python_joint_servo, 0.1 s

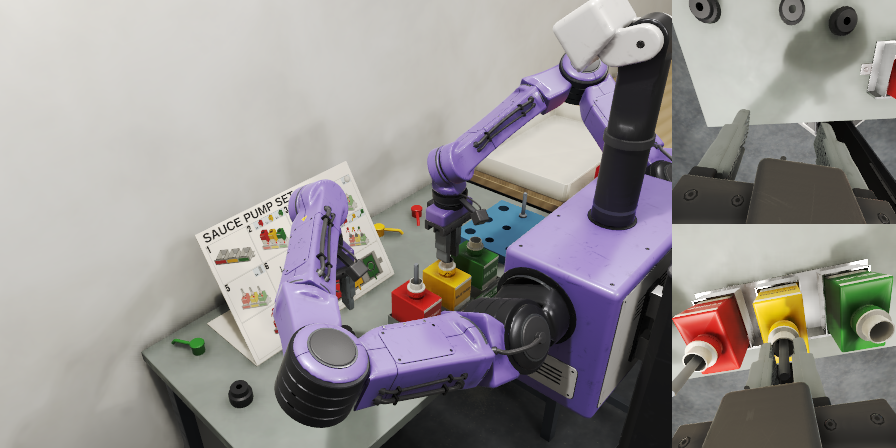R joints 125 28 65 118 -42 -83 105, 384 -48 157, 0 0 -100, -2 -100 0, 20. L joints 153 72 42 127 -33 -111 68, 387 290 219, 0 0 -100, -26 -97 0, 68. Torso joints 717. Base. Camera -245 817 925, 63 -56 -54, -69 -72 -7
right.servo_j([2.173, 0.481, 1.126, 2.064, -0.729, -1.449, 1.824])
right.gripper.move(0.020)
left.servo_j([2.667, 1.260, 0.727, 2.210, -0.584, -1.932, 1.184])
left.gripper.move(0.068)
torso.move(0.717)
base.move(0.000, 0.000, 0.000)

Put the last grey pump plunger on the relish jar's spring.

right.servo_j([2.243, 0.503, 1.165, 2.044, -0.609, -1.534, 1.816])
left.servo_j([2.669, 1.261, 0.727, 2.211, -0.583, -1.934, 1.186])
